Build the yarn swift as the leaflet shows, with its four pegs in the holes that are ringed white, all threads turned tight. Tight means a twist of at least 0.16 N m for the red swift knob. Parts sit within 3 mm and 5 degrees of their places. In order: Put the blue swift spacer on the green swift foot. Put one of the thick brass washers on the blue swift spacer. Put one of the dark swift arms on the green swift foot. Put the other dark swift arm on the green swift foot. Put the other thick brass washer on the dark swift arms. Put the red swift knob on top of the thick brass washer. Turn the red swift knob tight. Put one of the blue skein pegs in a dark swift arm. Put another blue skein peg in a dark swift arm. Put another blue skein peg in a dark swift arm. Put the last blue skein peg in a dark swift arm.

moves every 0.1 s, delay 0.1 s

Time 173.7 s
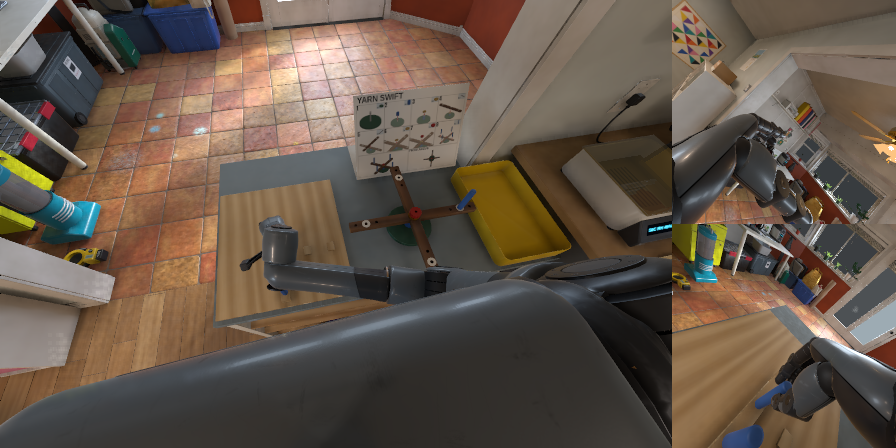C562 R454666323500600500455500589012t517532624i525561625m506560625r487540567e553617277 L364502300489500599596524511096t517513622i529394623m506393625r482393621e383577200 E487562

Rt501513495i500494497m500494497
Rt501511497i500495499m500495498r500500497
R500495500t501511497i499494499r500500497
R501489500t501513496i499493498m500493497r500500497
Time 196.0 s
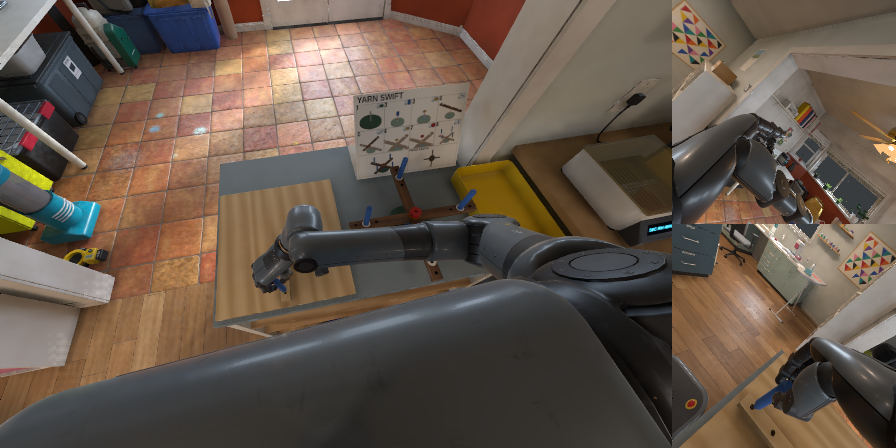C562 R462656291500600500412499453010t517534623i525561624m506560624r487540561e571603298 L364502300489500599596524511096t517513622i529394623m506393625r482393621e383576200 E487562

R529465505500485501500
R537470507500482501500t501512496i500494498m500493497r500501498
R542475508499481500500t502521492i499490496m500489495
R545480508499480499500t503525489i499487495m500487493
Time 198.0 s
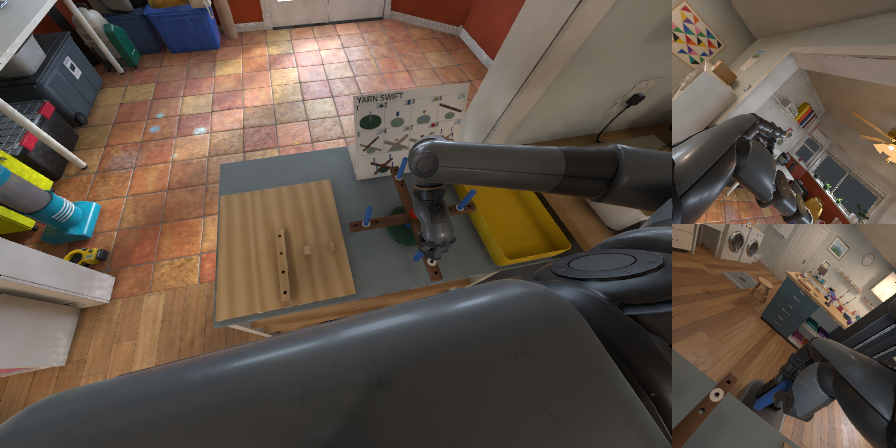C562 R561636310500600494531494405008t517535622i525559624m506560624r486543557e615556290 L364502300489500599596524511096t517513622i529394623m506393625r482393621e383577200 E487562

R538518507500486499500
R528520505500491499500
R515518503
R505513501
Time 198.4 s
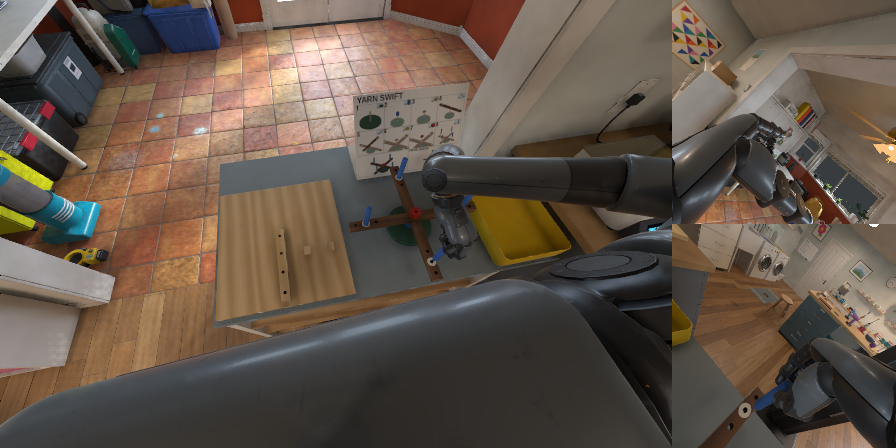C562 R573644313502600494545494411008t517535622i525559624m506560624r486543557e616556288 L364502300489500599596524511096t517513622i529394623m506393625r482393621e383577200 E487562

R501507500
hold
hold
hold
R499503501
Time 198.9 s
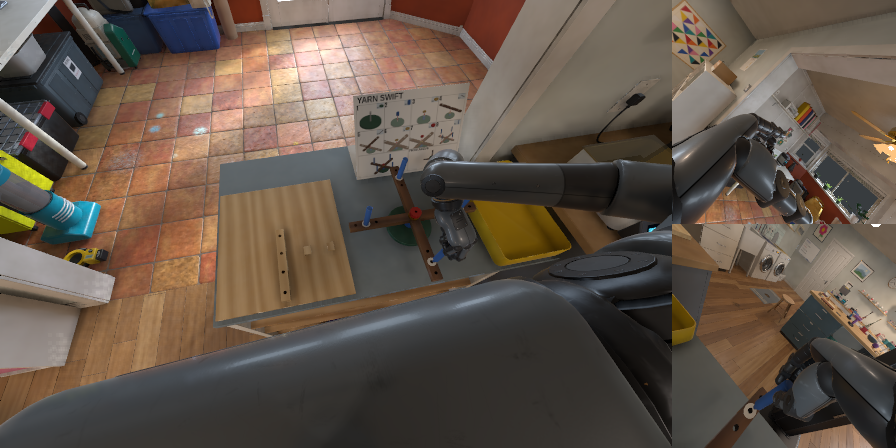C562 R573646313502600494545494411008t517535622i525559624m506560624r486543557e616557288 L364502300489500599596524511096t517513622i529394623m506393625r482393621e383577200 E487562

R499506502501499499500
R499507502
R500506501
R500507500
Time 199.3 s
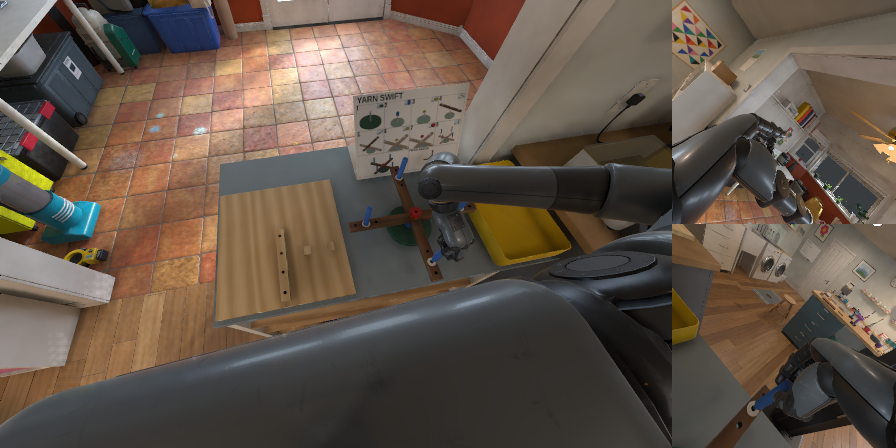C562 R573648313503600495545494411008t517535622i525559624m506560624r486543557e615559288 L364502300489500599596524511096t517513622i529394623m506393625r482393621e383577200 E487562

R500507500
R500505500
R500503500
R500502500
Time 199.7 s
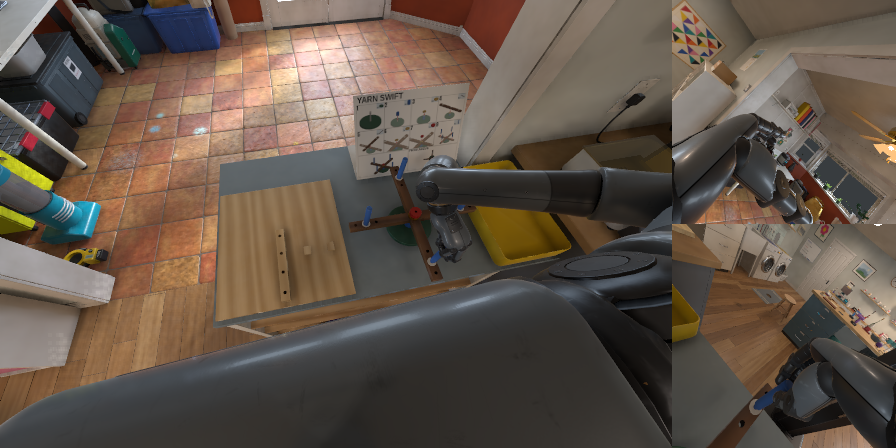C562 R573651314503600495545494411008t517535622i525559624m506560624r486543557e615561288 L364502300489500599596524511096t517513622i529394623m506393625r482393621e383577200 E487562

hold
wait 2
R500502500
R500504500
R500505500
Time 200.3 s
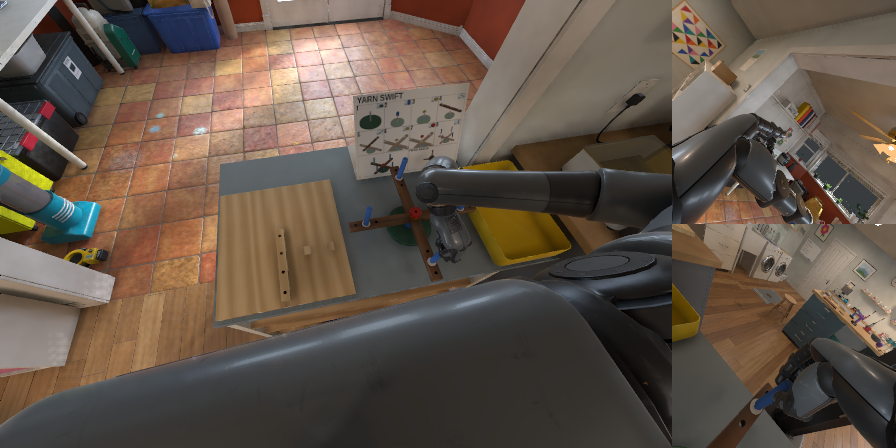C562 R573651314503600495545494411008t517535622i525559624m506560624r486543557e615561289 L364502300489500599596524511096t517513622i529394623m506393625r482393621e383577200 E487562

R500505500
R500504500
Rt502519493i499490496m500489495
Rt501507498i500497499m500496498
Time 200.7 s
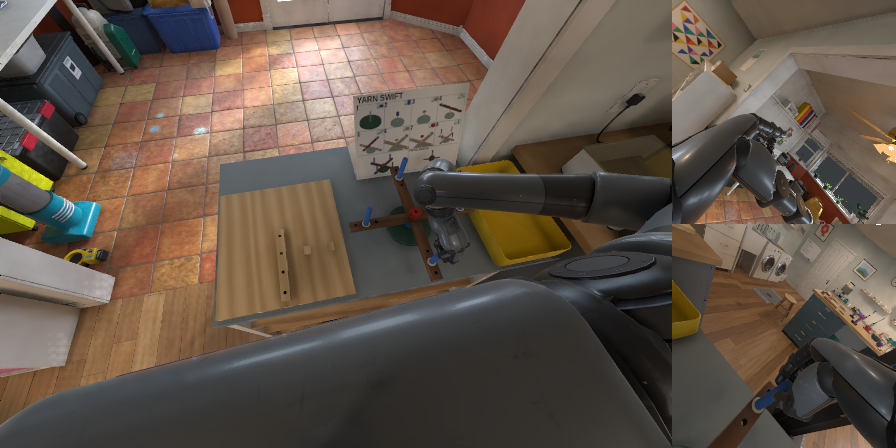C562 R573654314503600495545494411008t517535622i525560624m506560624r486543557e614563289 L364502300489500599596524511096t517513622i529394623m506393625r482393621e383577200 E487562

Rt500499500i500501500m500501500
Rt500499500i500501500
Rt500498500i500502500m500502500
Rt500498500i500502500m500502500
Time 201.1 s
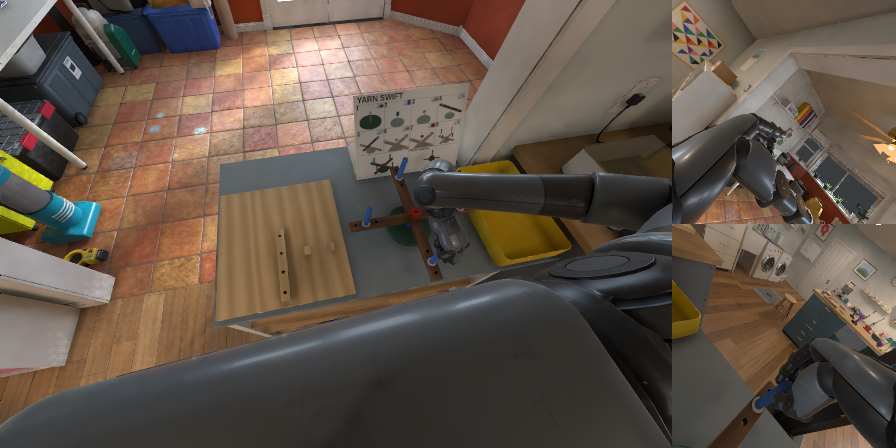C562 R573654314503600495545494411012t517533623i525561624m506561624r486543557e614563289 L364502300489500599596524511096t517513622i529394623m506393625r482393621e383577200 E487562

Rt500494500i501506500m500506500r500499502
Rt500493500i501507500m500507500r500499505
Rr500499505
Rr500499505
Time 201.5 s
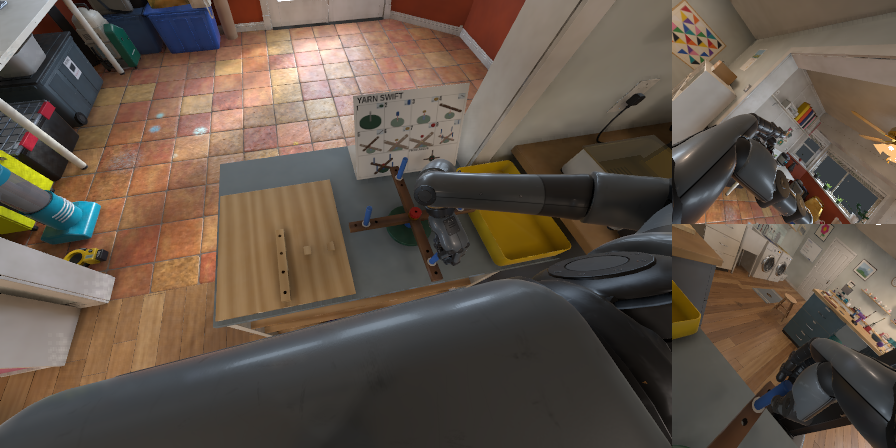C562 R573654314503600495545494411024t517527623i525568624m506568624r487542560e614563289 L364502300489500599596524511096t517513622i529394623m506393625r482393621e383577200 E487562

Rr500499505
Rr500499504
Rr500499503
hold
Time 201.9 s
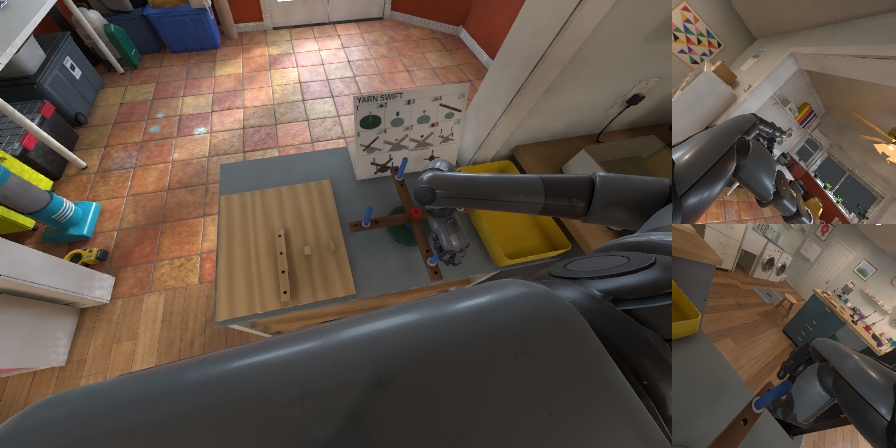C562 R573654314503600495545494411028t517525623i526569624m506569624r487541566e614563289 L364502300489500599596524511096t517513622i529394623m506393625r482393621e383577200 E487562

hold
R500495499
R500488499
R500478500
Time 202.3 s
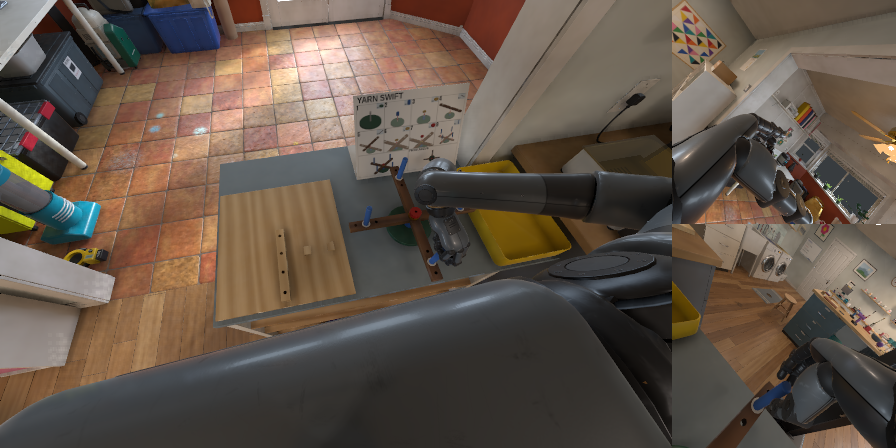C562 R573651313503600495545494411028t517525623i526569624m506569624r487540566e615561288 L364502300489500599596524511096t517513622i529394623m506393625r482393621e383577199 E487562

R501472500t500495500i500504500m500504500
R504472500t500490501i501509501m500509501
R509475500t500485501i501514501m500514501
R520474500t500487500i501513500m500513500
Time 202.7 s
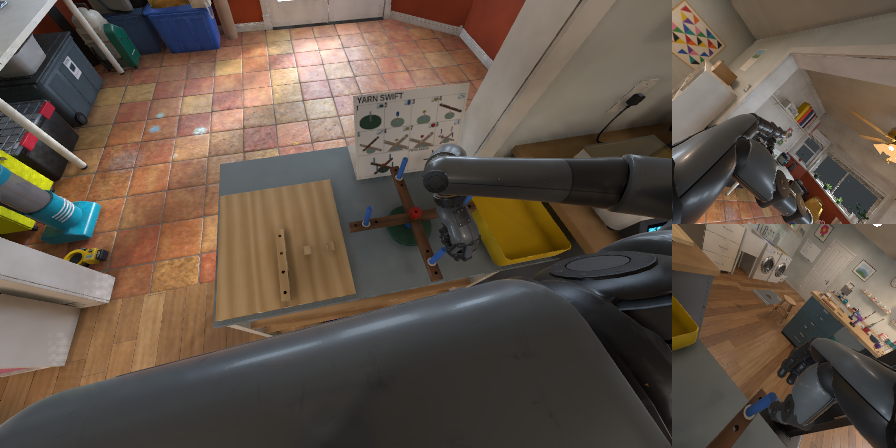C562 R575640314503600495545494411044t517516624i526578625m506578625r487540566e617552287 L364502300489500599596524511096t517513622i529394623m506393625r482393621e383577200 E487562

R531472500i501508500
R535474500t500496500
R532478499
R523484500
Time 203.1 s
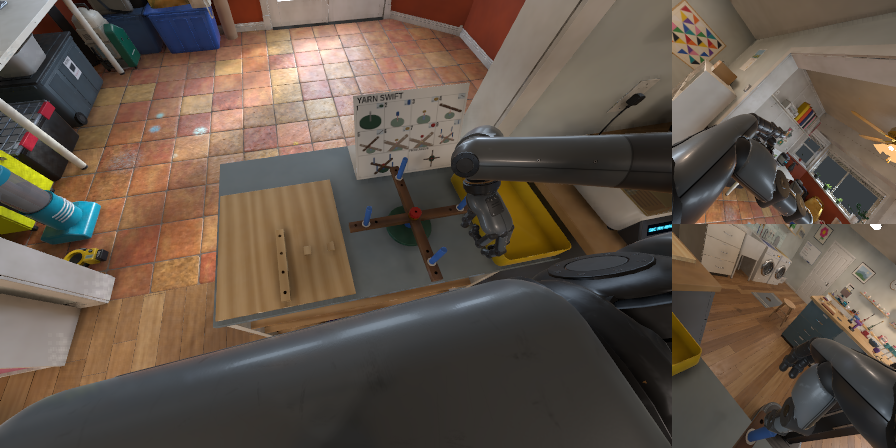C562 R588629314503600495545495411061t516508624i527586625m506586625r487540566e619536280 L364502300489499599596524511096t517513622i529394623m506393625r482393621e383577200 E487562

R515490500
hold
R502499500
hold
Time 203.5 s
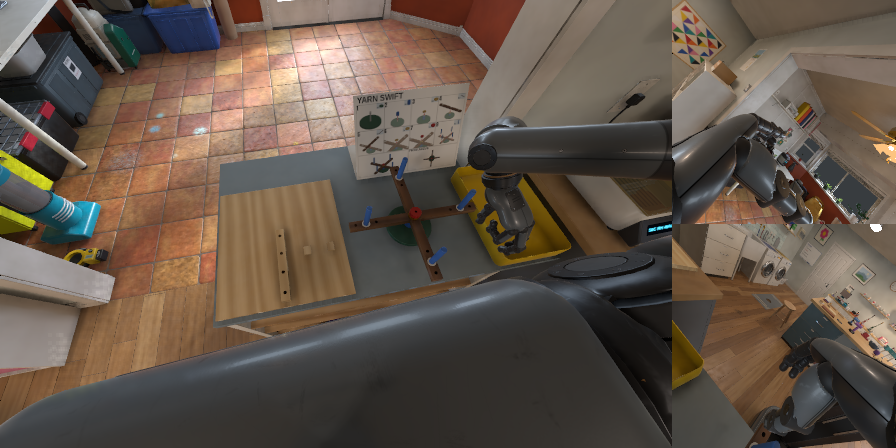C562 R592626314503600495545494411061t516508624i527586625m506586625r487540566e619531278 L364502300489500599596524511096t517513622i529394623m506393625r482393621e383577200 E487562

hold
hold
hold
hold
